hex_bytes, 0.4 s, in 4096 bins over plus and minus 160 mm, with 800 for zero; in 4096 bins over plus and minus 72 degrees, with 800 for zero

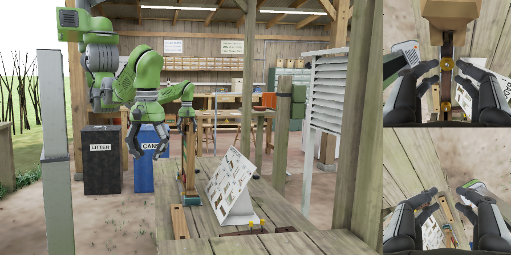R -120 227 837, 1 100 1, -99 1 16, 34, tips 19 -25 147, 18 25 147, -18 24 146, -18 -25 147. L -25 339 1715, 0 100 1, 99 0 14, 32, tips 18 24 147, 18 -24 146, -18 -24 146, -18 24 147. Base. Camera 1364, 0 18 98, 100 -1 0

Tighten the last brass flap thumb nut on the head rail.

800800800800800800BA48008008008008008008008008008008008008148498057FF7FA604BDC800800800800800800800800800800800800800800800
